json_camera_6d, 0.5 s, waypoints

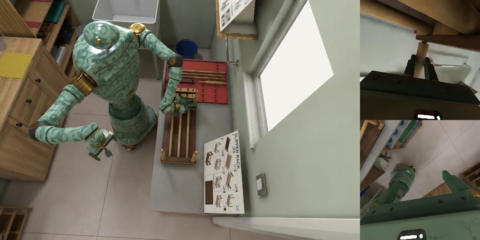R -365 143 1011, -3 42 91, -56 74 -37, 110. L 97 -120 1386, 91 -19 37, -34 -86 39, 22. Base. Camera 1297, 3 -43 -90
{"right": {"position": [-0.365, 0.143, 1.011], "rotation": [0.827, 0.520, -0.212, -0.560, 0.742, -0.369], "gripper": 0.110}, "left": {"position": [0.097, -0.120, 1.386], "rotation": [-0.243, 0.481, 0.843, -0.337, -0.856, 0.391], "gripper": 0.022}, "base": [0.000, 0.000, 0.000]}

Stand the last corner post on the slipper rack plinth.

{"right": {"position": [-0.365, 0.143, 1.012], "rotation": [0.827, 0.519, -0.214, -0.560, 0.740, -0.372], "gripper": 0.110}, "left": {"position": [0.097, -0.117, 1.391], "rotation": [-0.244, 0.481, 0.842, -0.334, -0.857, 0.393], "gripper": 0.034}, "base": [0.000, 0.000, 0.000]}
